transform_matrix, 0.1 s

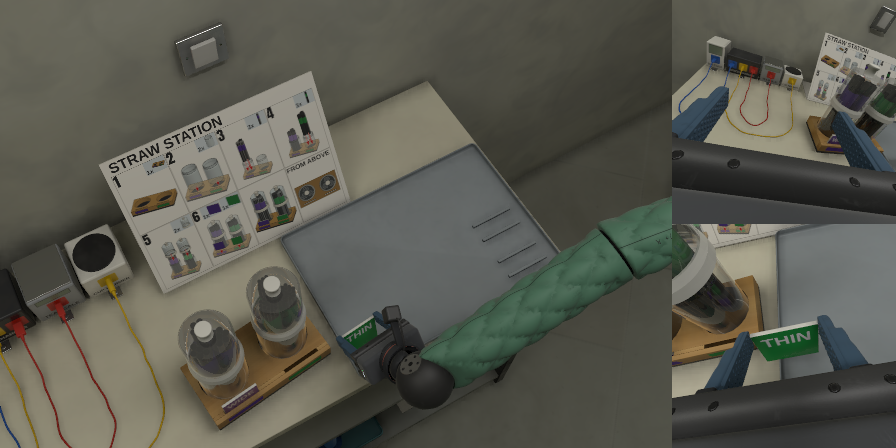R 762 -76 113, 77 -1 -64, -2 -100 -1, 69. L 656 419 244, 97 -19 -12, -18 -98 8, 110. Base. Camera 379 234 1407, 39 -27 -88, -59 -81 -2
right matrix: 0.638 -0.024 0.769 0.762 -0.025 -1.000 -0.010 -0.076 0.769 -0.013 -0.639 0.113; gripper: 0.069
left matrix: 0.137 -0.184 0.973 0.656 0.059 -0.979 -0.193 0.419 0.989 0.084 -0.124 0.244; gripper: 0.110
base: 0.000 0.000 0.000

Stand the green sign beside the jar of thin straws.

right matrix: 0.516 -0.013 0.857 0.776 -0.009 -1.000 -0.010 -0.018 0.857 -0.003 -0.516 0.113; gripper: 0.056
left matrix: 0.136 -0.185 0.973 0.656 0.058 -0.979 -0.194 0.420 0.989 0.083 -0.122 0.244
